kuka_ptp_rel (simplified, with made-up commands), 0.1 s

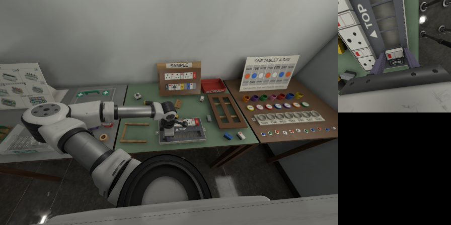R joints -62 98 108 140 99 72 12, 543 -24 45, 0 0 -100, -100 -1 0, 52. Torso joints 665. Base. Head -4 53. Camera 244 -6 649, 61 -5 -79, -8 -100 0

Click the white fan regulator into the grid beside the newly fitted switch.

PTP_REL {A1 -0.40, A2 0.67, A3 -1.26, A4 0.29, A5 -1.35, A6 0.32, A7 0.34}
